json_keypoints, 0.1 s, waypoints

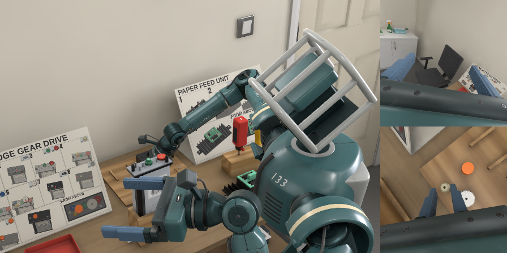R 423 -489 68, 50 0 -87, 2 -100 1, 27. L 473 295 598, 95 -30 -11, -30 -95 7, 110. Base. Camera 430 1009 1184, -9 -85 -52, -99 11 0
{"right": {"points": [363.7, -488.8, 172.1, 422.9, -465.1, 67.7, 423.8, -512.3, 68.1]}, "left": {"points": [359.9, 331.0, 611.2, 454.2, 232.7, 602.0, 492.8, 356.6, 593.5]}, "base": [0.0, 0.0, 0.000]}

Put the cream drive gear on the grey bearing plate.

{"right": {"points": [375.7, -488.7, 153.5, 435.1, -465.3, 49.3, 435.7, -512.4, 49.7]}, "left": {"points": [360.0, 331.0, 611.2, 454.3, 232.8, 602.0, 492.9, 356.6, 593.5]}, "base": [0.2, 0.2, 0.000]}
